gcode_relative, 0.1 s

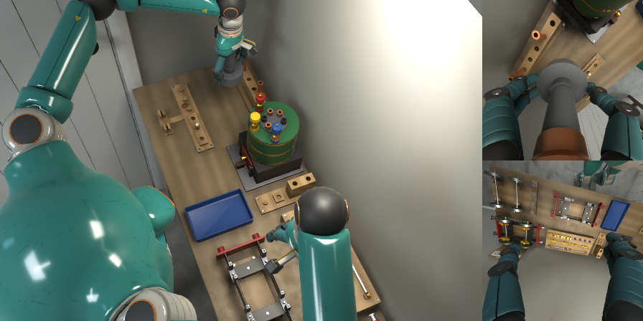R 295 -302 405, 1 0 -100, 0 100 0, 126, tips 0 -75 146, 12 74 147, -12 74 147. L 549 256 214, -1 1 -100, -94 -35 1, 68, tips 0 43 145, 12 -42 147, -12 -42 147. Base. Camera 30 -445 1277, 31 38 -87, 80 -61 2

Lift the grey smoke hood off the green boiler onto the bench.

T2 G91 G1 X0.4 Y11.5 Z-26.8 A0.0 B0.0 C0.0 S53.1
